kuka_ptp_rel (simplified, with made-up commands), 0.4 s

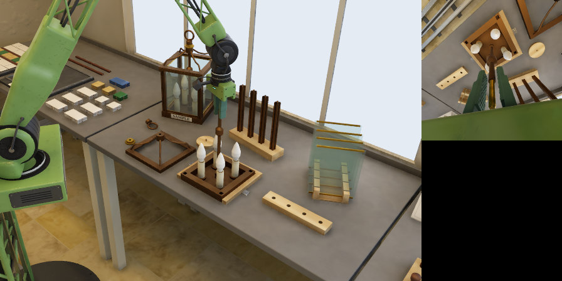R joints 3 28 120 0 32 164, 708 -39 263, 1 0 -100, -22 98 0, 21. Torso joints 678. Base. Camera 258 -1290 1029, 27 80 -54, 95 -31 2

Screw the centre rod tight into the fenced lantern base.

PTP_REL {A1 0.04, A2 0.01, A3 -0.03, A4 0.19, A5 0.11, A6 -26.05}
